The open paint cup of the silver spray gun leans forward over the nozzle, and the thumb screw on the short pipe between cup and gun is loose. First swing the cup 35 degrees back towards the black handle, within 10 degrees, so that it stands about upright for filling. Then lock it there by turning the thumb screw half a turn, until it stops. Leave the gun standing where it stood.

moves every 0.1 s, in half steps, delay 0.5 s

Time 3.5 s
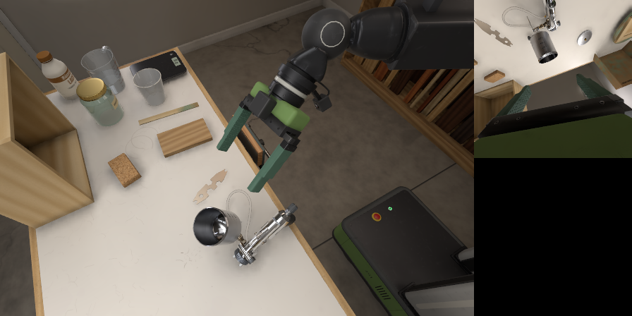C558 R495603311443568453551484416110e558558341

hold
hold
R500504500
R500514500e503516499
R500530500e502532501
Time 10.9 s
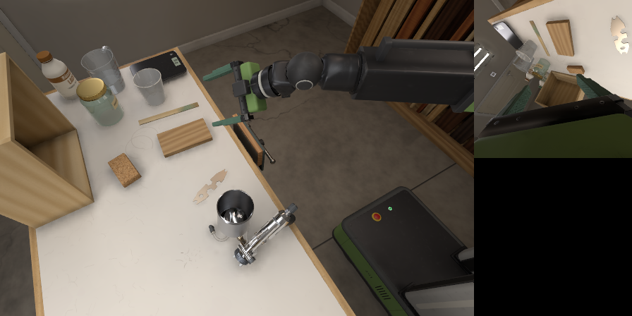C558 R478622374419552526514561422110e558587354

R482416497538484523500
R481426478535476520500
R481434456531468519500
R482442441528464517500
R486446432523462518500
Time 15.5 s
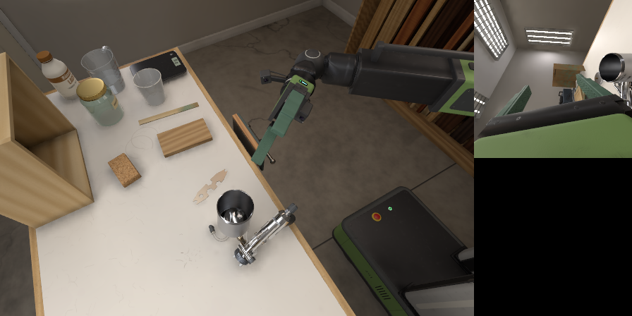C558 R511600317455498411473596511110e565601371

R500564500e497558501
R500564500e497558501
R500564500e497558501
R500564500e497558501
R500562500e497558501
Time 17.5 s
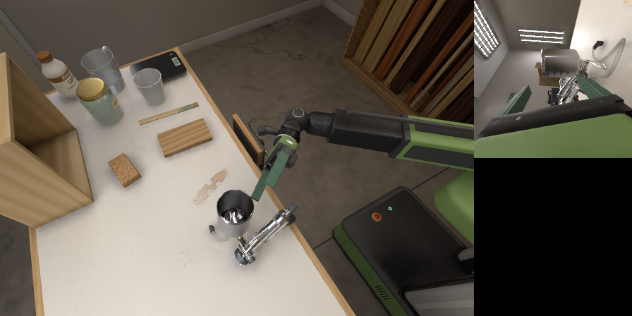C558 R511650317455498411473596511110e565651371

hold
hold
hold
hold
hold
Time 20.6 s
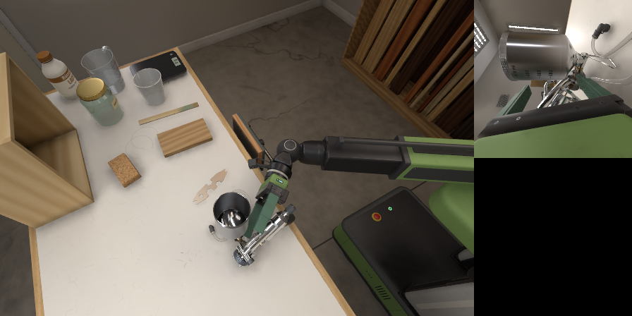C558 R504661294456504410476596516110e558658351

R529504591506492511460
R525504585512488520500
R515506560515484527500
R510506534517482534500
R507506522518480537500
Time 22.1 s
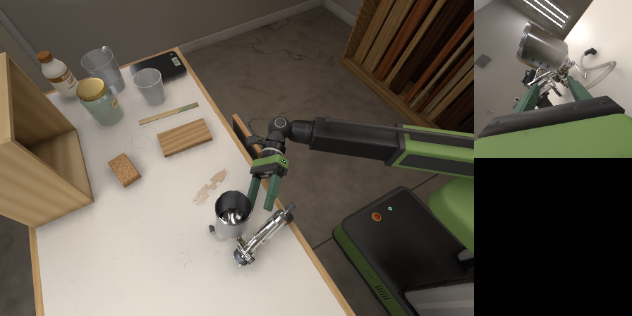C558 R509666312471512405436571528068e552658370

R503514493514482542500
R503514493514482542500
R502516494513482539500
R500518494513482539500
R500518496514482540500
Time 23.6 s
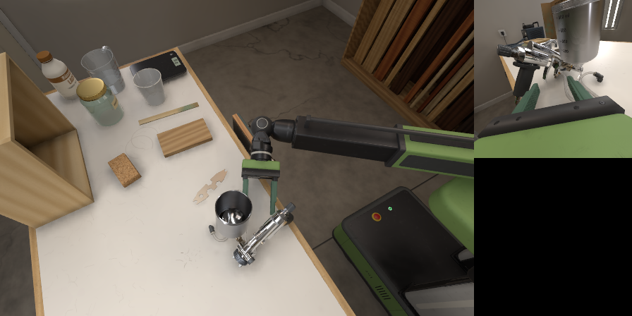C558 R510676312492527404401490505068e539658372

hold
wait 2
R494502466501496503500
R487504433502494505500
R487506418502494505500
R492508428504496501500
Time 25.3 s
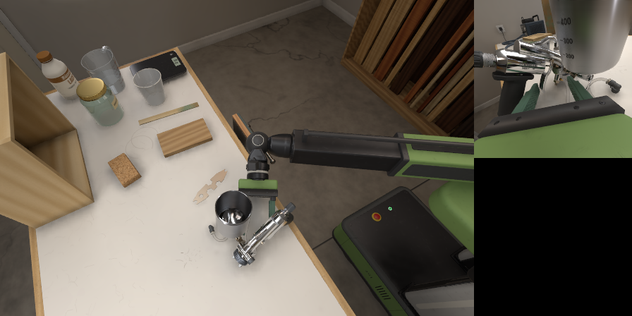C558 R508679298496531405400497504068e536658358

R501496503497494501500
hold
R499496502498496499500
hold
R500496500
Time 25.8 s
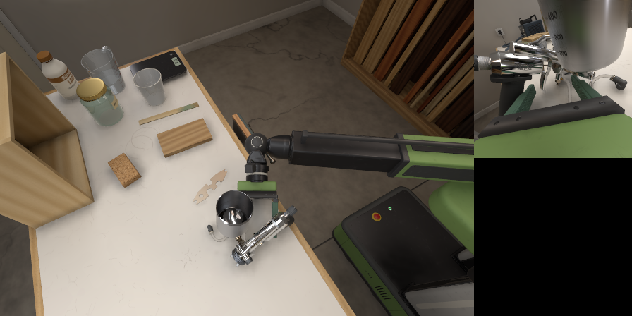C558 R508680297497532405400502504087e535658357

hold
hold
R502496501499500502497
hold
R500498500500500500497
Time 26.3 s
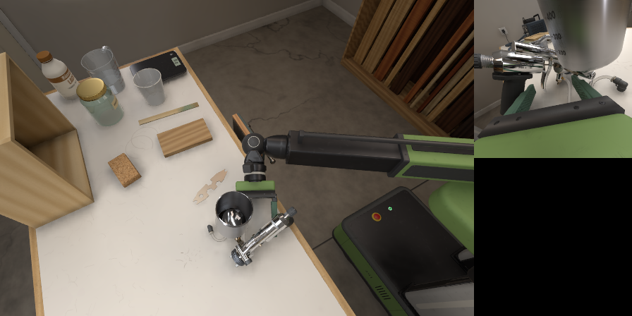C558 R508679297500532405400502501088e532658357

hold
R500500500500500500497
hold
R500498500500500500497
hold
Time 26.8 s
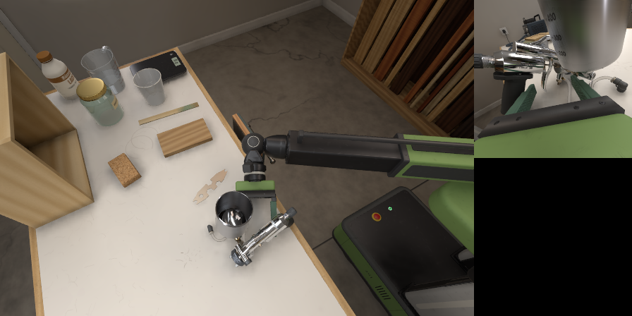C558 R508679297500532405400502500085e533658358

R502498501500500500497
R502500501
hold
hold
R496504499502508501500
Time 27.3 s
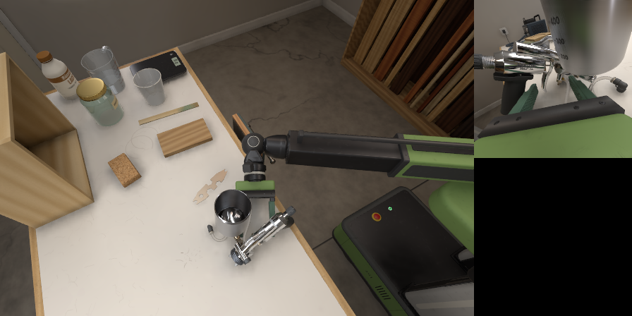C558 R508679297500531405400502500076e532658358

R493506497503516499500
R491506495503522499500
R492504493503524499527
R494502493
R495500496500508500500
R496500500500500500500
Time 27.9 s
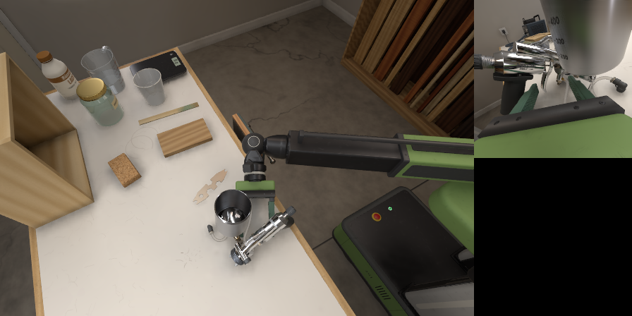C558 R507679297499532405400501501073e533658357

R496500500500496500500
R497500501500494500500
hold
R499498502500496500500
hold
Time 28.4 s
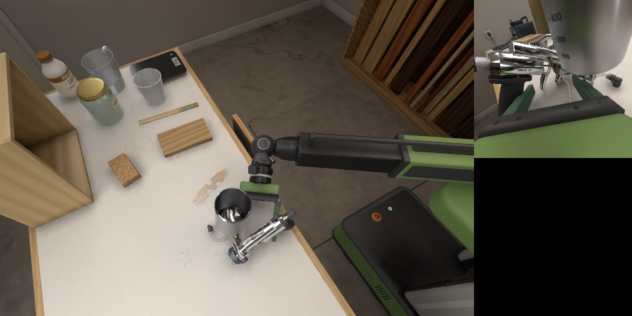C558 R506680296487533406401502514092e540658356

hold
R500498500
hold
hold
hold
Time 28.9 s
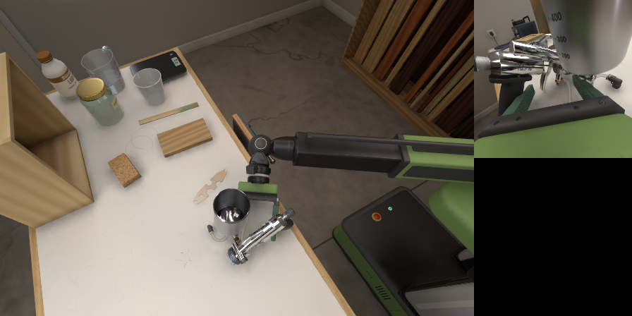C558 R506680296490533406401502511093e538658356

hold
R500498500500500500497
hold
R500498500500500500497
R500498500500500500497
R500498500500500500497
hold
R500498500500500500497
hold
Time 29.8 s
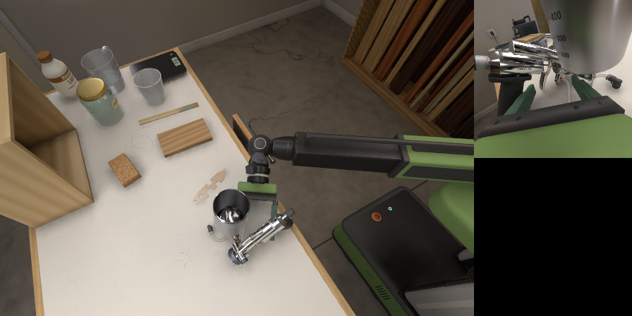C558 R506680296490533406401501511085e537658356

hold
hold
hold
hold
R498502499500504500495
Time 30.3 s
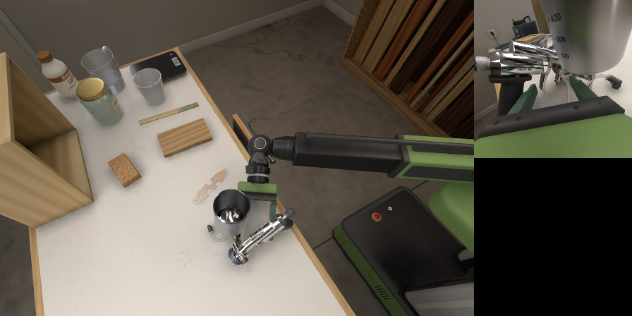C558 R506680296490532406401501511078e537658356

R494504498502508501500
R493504495502512501500
R491502495502512501525
R493500495500508500500
R496500499500502500500
R497500501500498500500
R497500501500496500500
R497498501498496499500
R498496499498494499500
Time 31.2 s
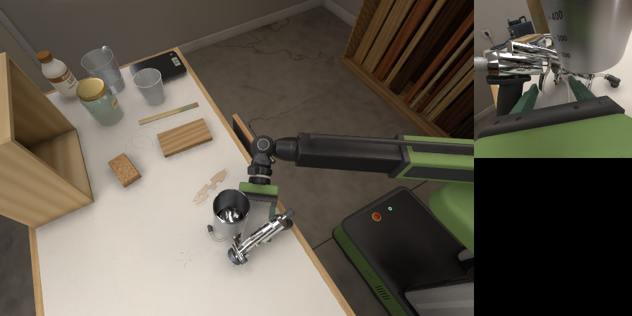C558 R505680295485533407401501516075e540658355

hold
R498494499
hold
hold
R498494499496498499497
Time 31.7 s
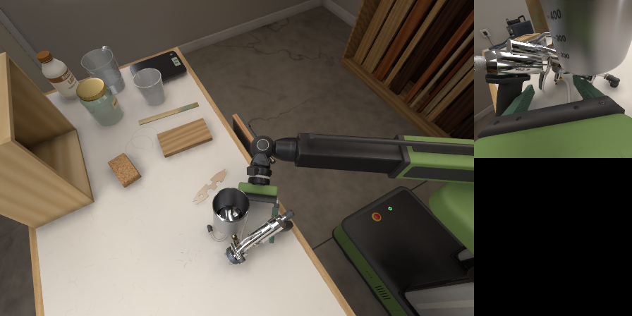C558 R505681295486534407401501515094e539658355

hold
R501492498496498499497
hold
R501492498496500499497
hold
R501494498496500499497
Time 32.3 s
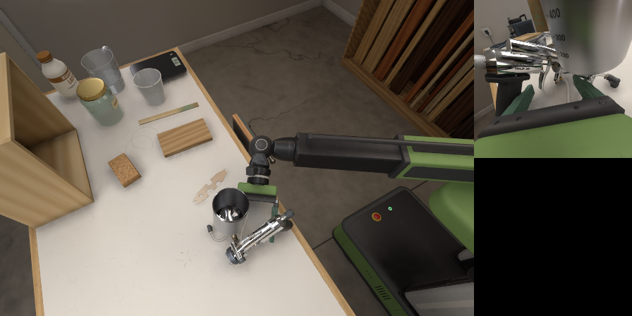C558 R504681295487534407401501514091e538658355

hold
R501494498496500499497
hold
hold
hold
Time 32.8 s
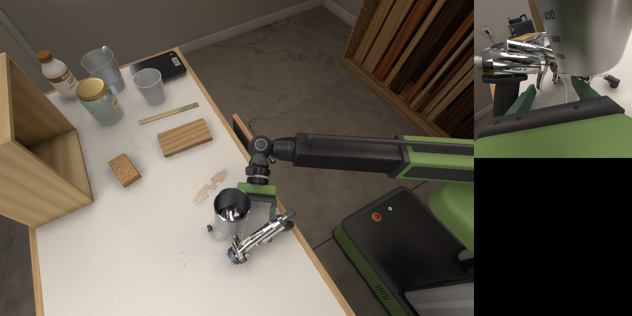C558 R504681295487534407401500514085e538658355

hold
hold
hold
hold
hold
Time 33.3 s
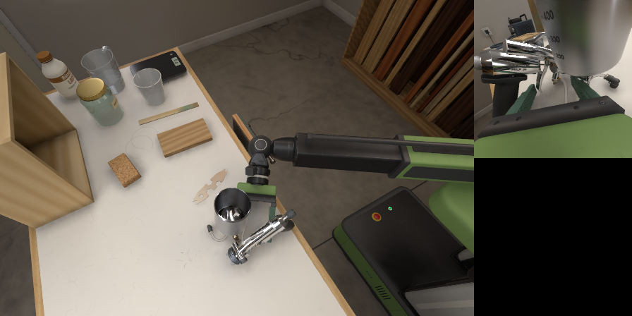C558 R504681295487534407401500514084e538658355

hold
hold
R501492498
hold
hold
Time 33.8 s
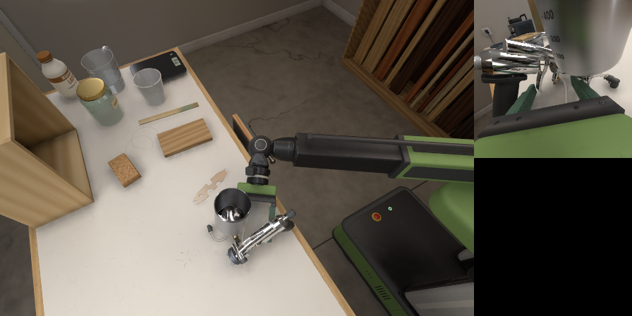C558 R504681295487534407401500514084e538658355

hold
hold
hold
hold
hold
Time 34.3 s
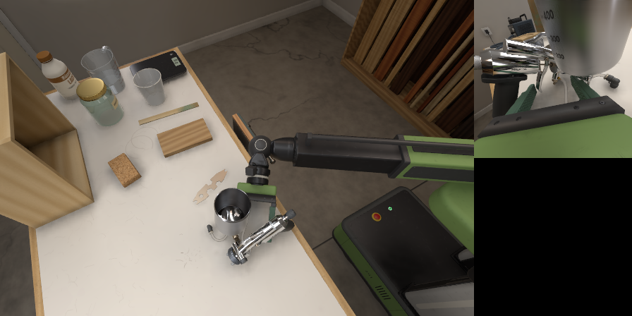C558 R504681295487534407401500514083e538658355

hold
hold
hold
hold
hold
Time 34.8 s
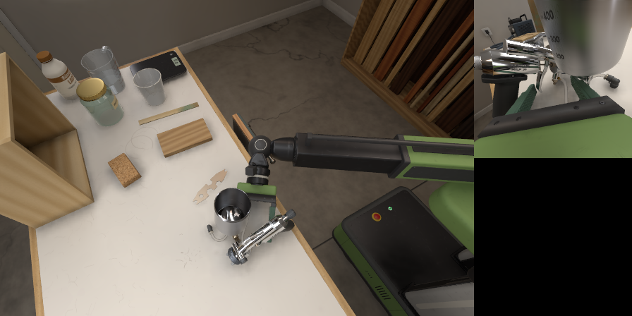C558 R504681295488534407401500513083e538658355

hold
hold
hold
hold
hold
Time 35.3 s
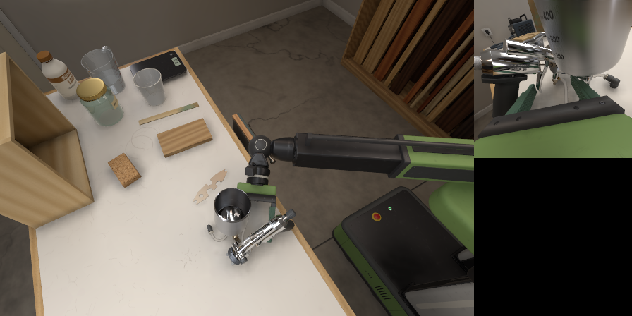C558 R504681295488534407401501513083e538658355

hold
hold
hold
hold
hold
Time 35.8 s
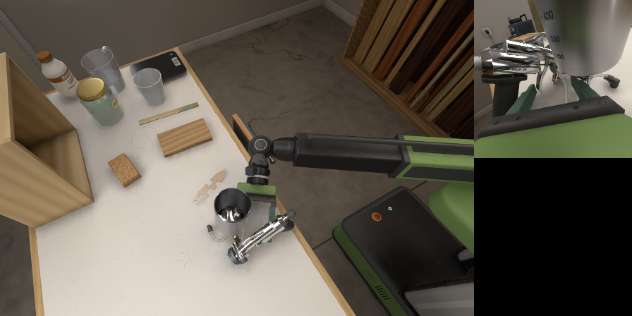C558 R504681295488534407401501513083e538658355

hold
hold
hold
hold
hold
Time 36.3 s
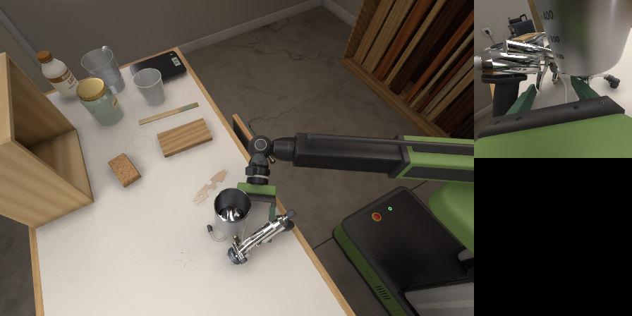C558 R504681295488534407401501513083e537658355

hold
hold
hold
hold
hold
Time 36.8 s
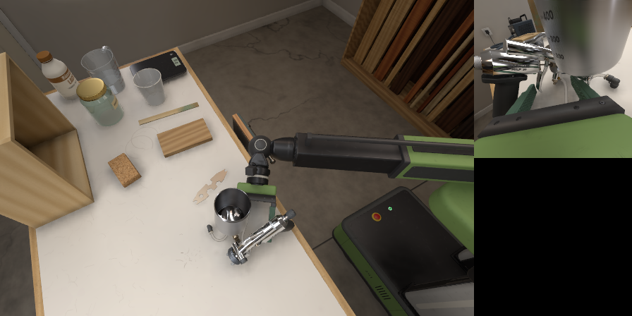C558 R504681295488534407401501513083e537658355

R503498499498500499500
R503502499501500498500
R506502500
R507500503
R507496509
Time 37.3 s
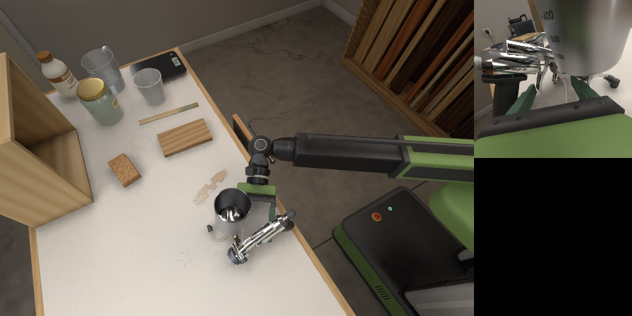C558 R504681295488534407401501513083e537658355

R508494514495500496500
R506492513
R505494510
hold
hold
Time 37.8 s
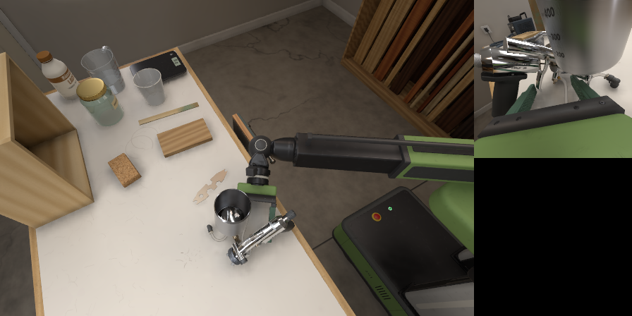C558 R505681296488535407401499513083e538658355

R503498503497502497504
R505498504
R503498503499502497500
hold
hold
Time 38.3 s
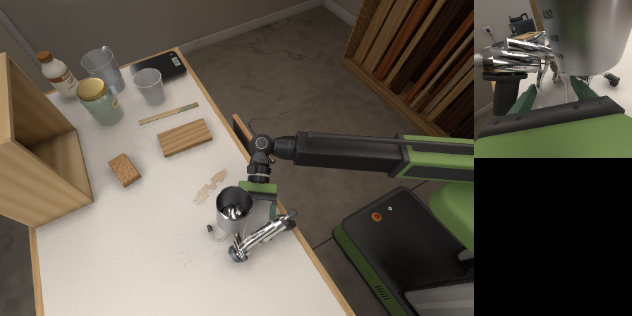C558 R505681297488534407401500513081e538658356

R500498500498506495497
R497498497498514495500
R497498492498518495497
R498500493498520495500
R500500500498516495500
R504498506
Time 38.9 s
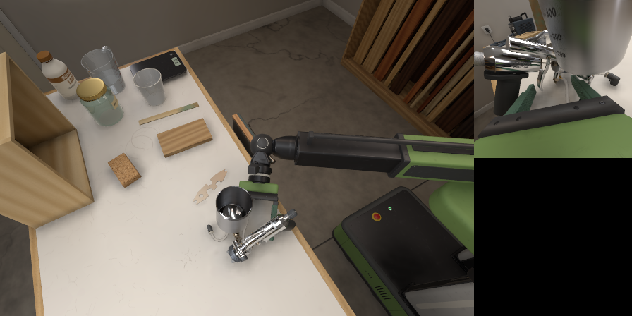C558 R506681297487535407401499513085e539658356

R503498510
hold
hold
hold
hold
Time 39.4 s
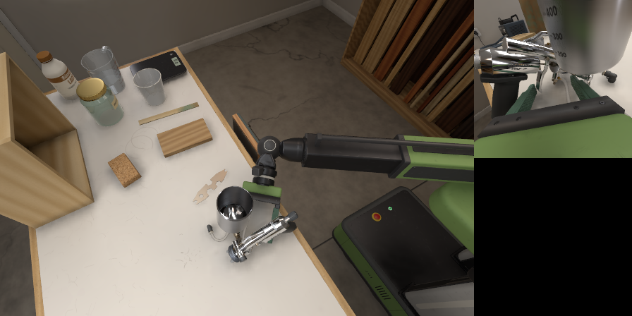C558 R505681296478535409403500523083e544658354

R501500503499502497503
R503500499500502500500
R501500496500508500500
R500500494499512497497
R498498493497514497500
R498498495497512497500
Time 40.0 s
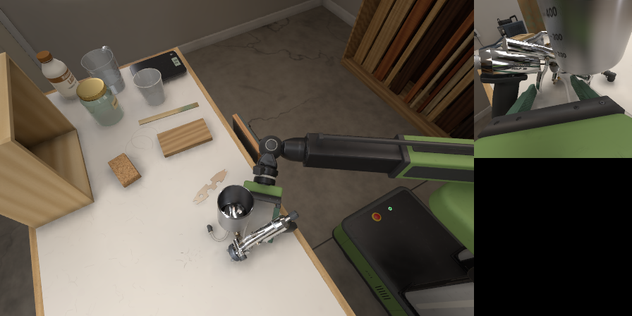C558 R505681296478535409403500524083e545658355

R498500495498510495500
R500500496500510496500
R501500498
R503498503497506497500
R506494511
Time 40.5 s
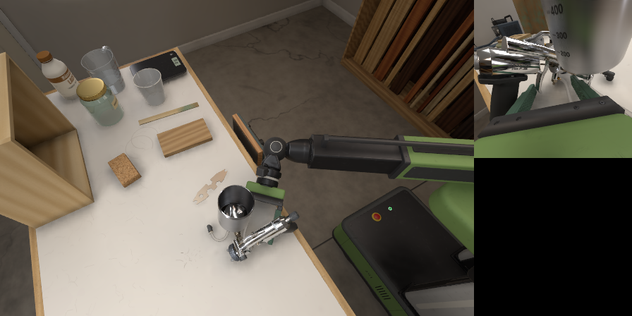C558 R505682296472535411404498529083e548658353

R509492516494502498500
R507492516
hold
hold
R501496503
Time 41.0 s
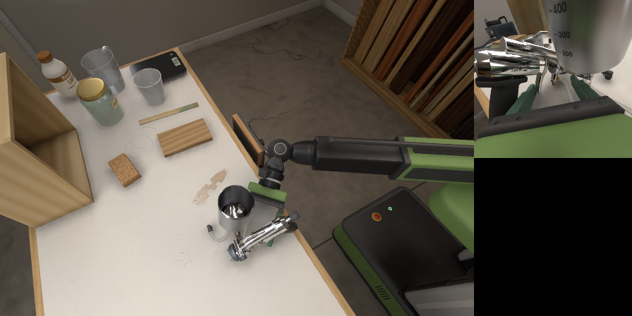C558 R505682295468535412406498534083e551658352

hold
hold
R501502503502500501500
R500506500503500499500
hold
